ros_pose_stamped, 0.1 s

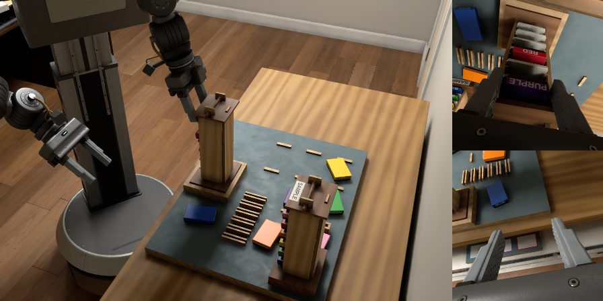R 573 -141 1009, 61 51 -61, 64 -77 0, 56. L 542 135 1065, 24 20 -95, -63 78 1, 56. Base. Camera 1441 -274 1756, -67 36 -64, 48 88 0
right_pose: {position: {x: 0.5727, y: -0.1412, z: 1.0095}, orientation: {x: -0.844, y: -0.303, z: -0.417, w: 0.151}}
right_gripper: {position: 0.0561}
left_pose: {position: {x: 0.5424, y: 0.1352, z: 1.0647}, orientation: {x: -0.330, y: 0.931, z: 0.056, w: 0.146}}
left_gripper: {position: 0.0561}
base: {forward: 0.0000, left: 0.0000, turn_left: 0.000}

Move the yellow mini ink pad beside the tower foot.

right_pose: {position: {x: 0.5727, y: -0.1411, z: 1.0097}, orientation: {x: -0.844, y: -0.303, z: -0.417, w: 0.151}}
left_pose: {position: {x: 0.5408, y: 0.1338, z: 1.0675}, orientation: {x: -0.330, y: 0.931, z: 0.056, w: 0.146}}
left_gripper: {position: 0.0621}
